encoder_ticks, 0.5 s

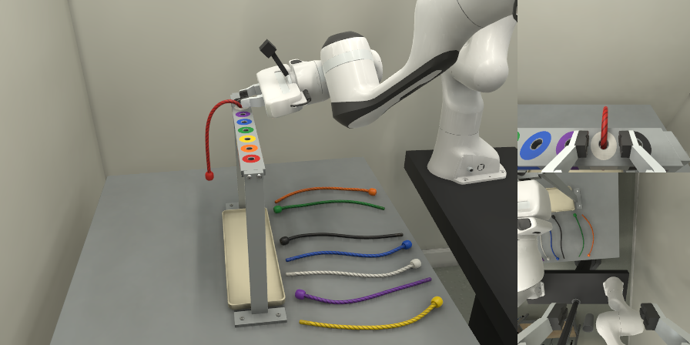R joints 6 -20 4 103 2 97 10, 479 -273 1321, 0 0 -100, 0 -100 0, 80. L joints 27 17 14 108 -112 50 -53, 673 -31 1120, 98 8 -17, 8 -100 0, 32. Camera 650 962 1494, 0 -87 -49, -100 2 -3
2114,1818,2099,3219,2066,3154,2164,80,2357,2238,2203,3273,773,2612,1440,32

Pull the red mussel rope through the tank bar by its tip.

2114,1818,2099,3219,2066,3154,2164,80,2364,2222,2207,3296,772,2628,1445,32
